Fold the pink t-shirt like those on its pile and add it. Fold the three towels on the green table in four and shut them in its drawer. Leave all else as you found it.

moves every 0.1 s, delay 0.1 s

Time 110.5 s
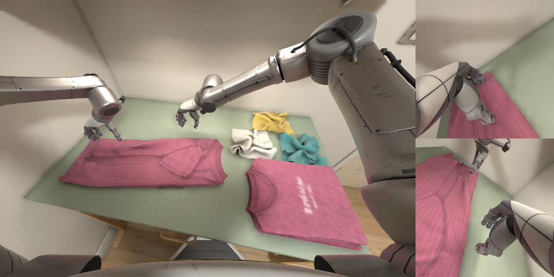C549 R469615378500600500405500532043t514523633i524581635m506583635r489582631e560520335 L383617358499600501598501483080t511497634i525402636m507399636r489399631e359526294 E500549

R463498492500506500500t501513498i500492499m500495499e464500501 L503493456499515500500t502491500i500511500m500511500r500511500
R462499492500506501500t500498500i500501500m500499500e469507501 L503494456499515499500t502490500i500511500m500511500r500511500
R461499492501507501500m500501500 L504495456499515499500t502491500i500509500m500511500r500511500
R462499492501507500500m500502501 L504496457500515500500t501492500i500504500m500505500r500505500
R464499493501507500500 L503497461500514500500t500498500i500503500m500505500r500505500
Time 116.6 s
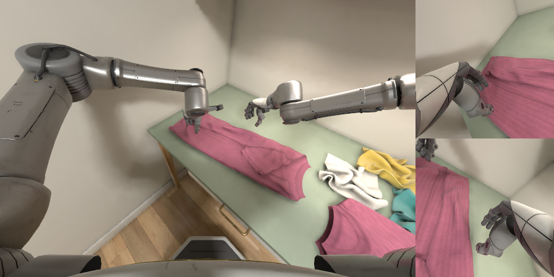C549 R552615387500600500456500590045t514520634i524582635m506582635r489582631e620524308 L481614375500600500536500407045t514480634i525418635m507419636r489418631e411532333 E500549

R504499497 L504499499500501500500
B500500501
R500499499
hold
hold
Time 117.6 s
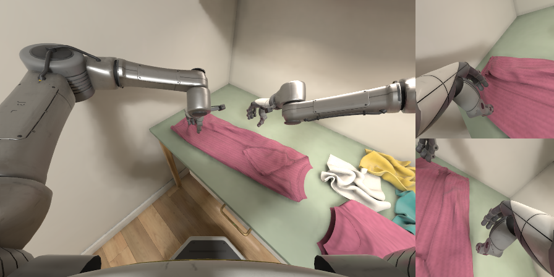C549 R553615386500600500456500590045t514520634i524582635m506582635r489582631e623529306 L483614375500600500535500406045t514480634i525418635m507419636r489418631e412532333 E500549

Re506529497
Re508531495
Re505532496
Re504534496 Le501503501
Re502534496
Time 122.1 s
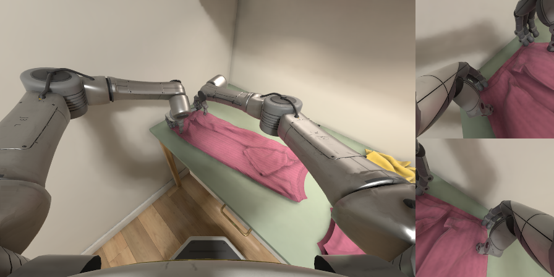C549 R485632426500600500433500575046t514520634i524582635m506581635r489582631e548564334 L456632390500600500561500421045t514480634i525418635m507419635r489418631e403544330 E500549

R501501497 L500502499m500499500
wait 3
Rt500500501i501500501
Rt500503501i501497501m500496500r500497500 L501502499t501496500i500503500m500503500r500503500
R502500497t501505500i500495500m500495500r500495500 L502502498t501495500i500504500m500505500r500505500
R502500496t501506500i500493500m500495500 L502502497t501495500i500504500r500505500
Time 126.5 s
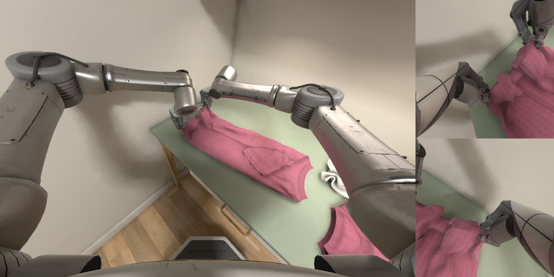C549 R495617417500600501433500575000t517543635i527556636m507556636r489551631e574555334 L466617381500600500556500417000t517457635i524442636m505443637r489449632e404534331 E500549

R511485491t505536482 L511485490500502500500t505463481
R511486491t505536482 L510487491500502500500t505463481
R508489492t505536482 L509489493500502500500t505463481
R506492494t505536482 L507492494t505463481
R504495496t505536482 L504495496t505463481
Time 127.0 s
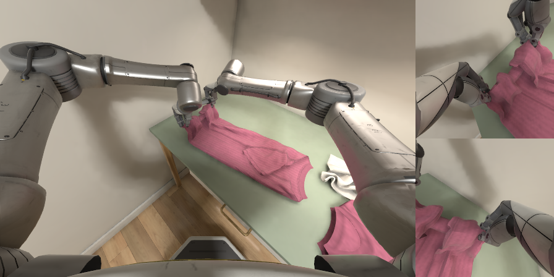C549 R500610414500600501433499575000t517543635i527556636m507556636r489551631e581552333 L471610377500600500553500415000t517457635i524442636m505443637r489449632e406530331 E500549

Rt505536482 Lt505463481
Rt505536482 Lt505463481
Rt505536482 Lt505463481
Rt505536482 Lt505463481
Rt505536482 Lt505463481
Rt505536482 Lt505463481
R499499499t505536482 L499499498t505463481
Rt505536482 Lt505463481
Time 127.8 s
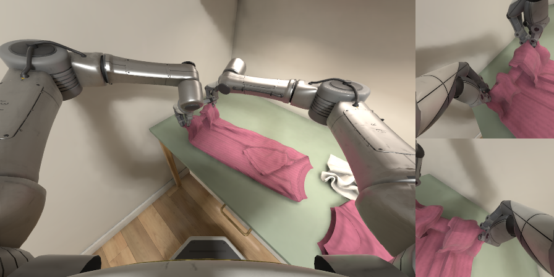C549 R501610413500600500433500575000t517543635i527556636m507556636r489551631e581551333 L471610376500600500553500415000t517457635i524442636m505443637r489449632e406530331 E500549

Rt505536482 Lt505463481
Rt505536482 Lt505463481
Rt505536482 Lt505463481
Rt505536482 Lt505463481
Rt505536482 Lt505463481
Rt505536482 Lt505463481
Rt505536482 Lt505463481
Rt505536482 Lt505463481
Rt505536482 Lt505463481
Rt505536482 Lt505463481
Rt505536482 Lt505463481
Rt505536482 Lt505463481
Rt505536482 Lt505463481
Rt505536482 Lt505463481
Rt505536482 Lt505463481
Rt505536482 Lt505463481
Rt505536482 Lt505463481
Rt505536482 Lt505463481
Rt505536482 Lt505463481
Rt505536482 Lt505463481
Rt505536482 Lt505463481
Rt505536482 Lt505463481
Rt505536482 Lt505463481
Rt505536482 Lt505463481
Rt505536482 Lt505463481
Rt505536482 Lt505463481
Rt505536482 Lt505463481
Rt505536482 Lt505463481
Rt505536482 Lt505463481
Rt505536482 Lt505463481
Rt505536482 Lt505463481
Rt505536482 Lt505463481
Rt505536482 Lt505463481
Rt505536482 Lt505463481
Rt505536482 Lt505463481
Rt505536482 Lt505463481
Rt505536482 Lt505463481
Rt505536482 Lt505463481
Rt505536482 Lt505463481
Rt505536482 Lt505463481
Rt505536482 Lt505463481
Rt505536482 Lt505463481
Rt505536482 Lt505463481
Rt505536482 Lt505463481
Rt505536482 Lt505463481
Rt505536482 Lt505463481
Rt505536482 Lt505463481
R501498498t505536482 L501499498500501500500t505463481
R504495497t505536482 L503496496t505463481
R508491496t505536482 L506491493500501500500t505463481
R512487494t505536482 L510487489500502500500t505463481
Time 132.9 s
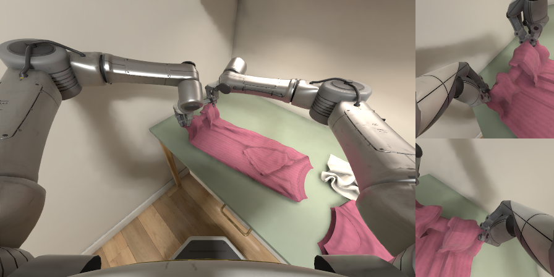C549 R502608413500600500433500575000t517543635i527556636m507556636r489551631e583550332 L472608375500600500552500415000t517457635i524442636m505443637r489449632e406529331 E500549

R515484493500501500500t505536482 L512485487t505463481
R517483492t505536482 L514483486500502500500t505463481
R519483491500501500500t505536482e517488494 L516483485500503500500t505463481
R519483490500501500500t505536482 L517484484500503501500t505463481
R519483489t505536482 L517484484500503501500t505463481
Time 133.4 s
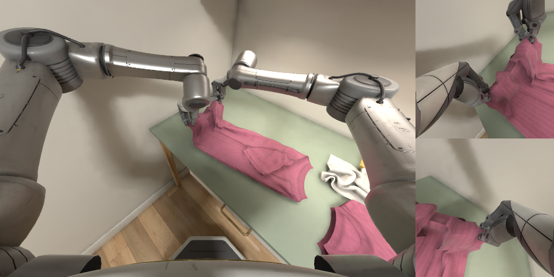C549 R510601409500600501435499576000t517543635i527556636m507556636r489551631e591546330 L479601369500600500549500413000t517457635i524442636m505443637r489449632e409525331 E500549

R520485488500501500500t505536482 L517485485499503500500t505463481
R519486488t505536482 L517485485t505463481
R518487489499501500500t505536482 L515487486500502500500t505463481
R515489491t505536482 L513489488500502500500t505463481
R511492493t505536482 L510492491500502500500t505463481
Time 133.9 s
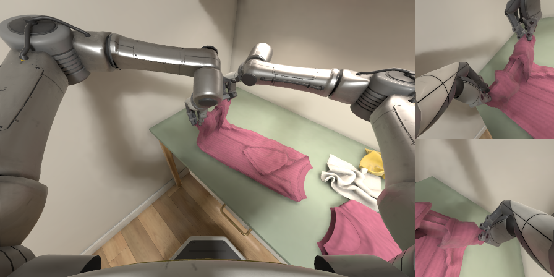C549 R520594404500600501436499577000t517543635i527556636m507556636r489551631e601542325 L487594362500600500545500411000t517457635i524442636m505443637r489449632e415521332 E500549

R507495495t505536482 L506495494t505463481
R503497497t505536482 L502498496t505463481
R500498498t505536482 L500499498t505463481
Rt505536482 Lt505463481
Rt505536482 Lt505463481
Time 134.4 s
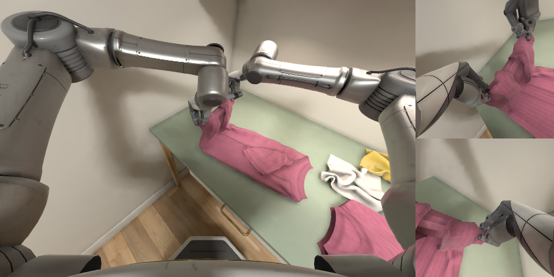C549 R522592402500600500436500577000t517543635i527556636m507556636r489551631e604540323 L490592360500600500544500410000t517457635i524442636m505443637r489449632e418519333 E500549

Rt505536482 Lt505463481
Rt505536482 Lt505463481
Rt505536482 Lt505463481
Rt505536482 L498499499t505463481
Rt505536482 Lt505463481
Rt505536482 Lt505463481
Rt505536482 Lt505463481
Rt505536482 Lt505463481
Rt505536482 Lt505463481
Rt505536482 Lt505463481
Rt505536482 Lt505463481
Rt505536482 Lt505463481
Rt505536482 Lt505463481
Rt505536482 Lt505463481
Rt505536482 Lt505463481
Rt505536482 Lt505463481 B498497500
Rt505536482 Lt505463481 B493490500
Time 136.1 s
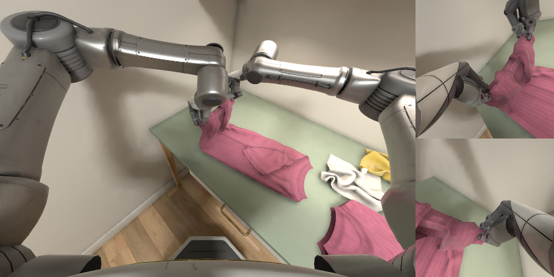C549 R522592402500600500436500577000t517543635i527556636m507556636r489551631e605540323 L490592360500600500544500410000t517457635i524442636m505443637r489449632e418519332 E500549

Rt505536482 Lt505463481 B485479500
Rt505536482 Lt505463481 B477468500
Rt505536482 Lt505463481 B470459500
Rt505536482 Lt505463481 B466453500
Rt505536482 Lt505463481 B464449500
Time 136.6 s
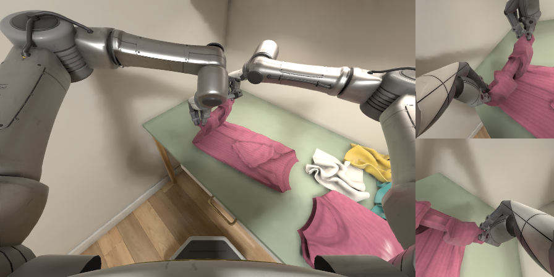C549 R523592402500600500436500577000t517543635i527556636m507556636r489551631e603540324 L490592359500600500544500410000t517457635i524442636m505443637r489449632e416519334 E500549

Rt505536482 Lt505463481 B463448501
Rt505536482 Lt505463481 B464450501
Rt505536482 Lt505463481 B468455500
Rt505536482 Lt505463481 B473462499
Rt505536482 Lt505463481 B479471500
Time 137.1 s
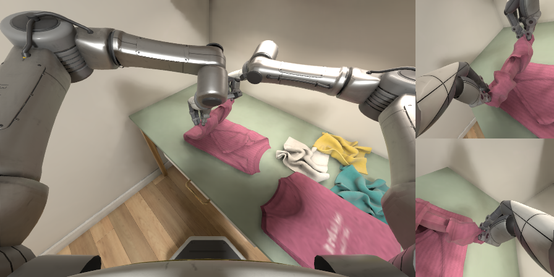C548 R522592403499600500436499577000t517543635i527556636m507556636r489551631e603540324 L489592360499600500544500410000t517457635i524442636m505443637r489449632e417519333 E500549

Rt505536482 Lt505463481 B487482500
Rt505536482 Lt505463481
Rt505536482 Lt505463481
Rt505536482 Lt505463481
Rt505536482 Lt505463481
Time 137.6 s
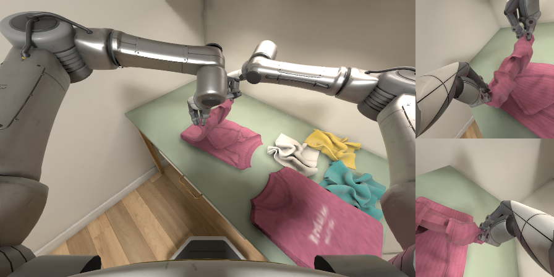C549 R522593403500600500436500577000t517543635i527556636m507556636r489551631e604540323 L489593360500600500544500410000t517457635i524442636m505443637r489449632e417519332 E500549

Rt505536482 L502497496500501500500t505463481
Rt505536482 Lt505463481
Rt505536482 Lt505463481
Rt505536482 Lt505463481
Rt505536482 Lt505463481
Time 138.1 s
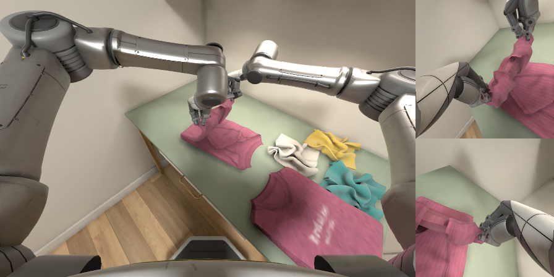C549 R522592402500600500436500577000t517543635i527556636m507556636r489551631e604540323 L490592360500600500543500410000t517457635i524442636m505443637r489449632e417519333 E500549

Rt505536482 Lt505463481
Rt505536482 Lt505463481
Rt505536482 Lt505463481
Rt505536482 Lt505463481
Rt505536482 Lt505463481
Rt505536482 Lt505463481
Rt505536482 Lt505463481
Rt505536482 Lt505463481
Rt505536482 Lt505463481
Rt505536482 Lt505463481
Rt505536482 Lt505463481
Rt505536482 Lt505463481
Rt505536482 Lt505463481
Rt505536482 Lt505463481
R501501497501500501500t505536482 L502501497500500501500t505463481
R504503496t505536482 L506504495501500502500t505463481
R508506494502500502500t505536482 L510507492502500503500t505463481
